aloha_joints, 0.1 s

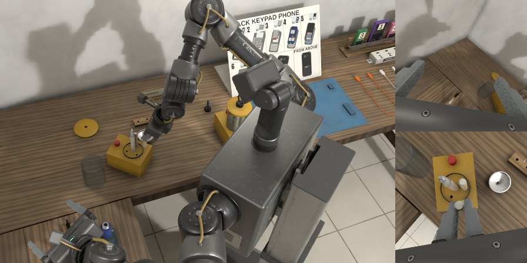R joints 123 0 -115 127 -59 -12 16, 451 -22 159, 41 13 -90, 30 -95 1, 12. L joints 82 125 -38 143 -47 13 -41, 334 472 413, 90 -16 -40, -8 -97 21, 110. Torso joints 677. Base. Camera -173 770 1405, 31 -56 -77, -84 -55 7
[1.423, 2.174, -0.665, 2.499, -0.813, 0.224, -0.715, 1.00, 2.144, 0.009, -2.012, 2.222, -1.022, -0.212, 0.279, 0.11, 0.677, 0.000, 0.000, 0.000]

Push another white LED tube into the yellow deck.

[1.422, 2.174, -0.662, 2.501, -0.813, 0.225, -0.712, 1.00, 2.126, -0.087, -2.007, 2.117, -1.052, -0.179, 0.382, 0.07, 0.677, 0.000, 0.000, 0.000]
